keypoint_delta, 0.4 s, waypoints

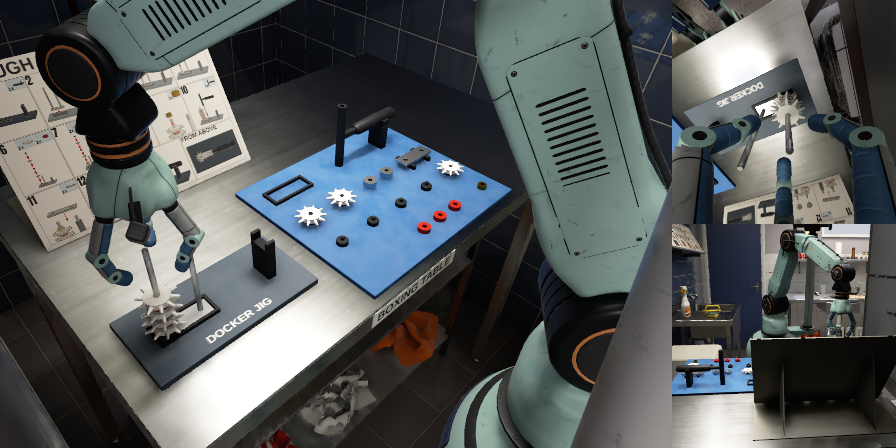R -207 438 444, 0 100 1, -99 0 15, 58, tips 0 -37 146, 33 19 146, -32 19 147. Base. Camera 598, 3 65 76, 100 -4 0

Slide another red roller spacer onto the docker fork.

R566448541496499500505500499t500500500i500500500m500500500 B500500500
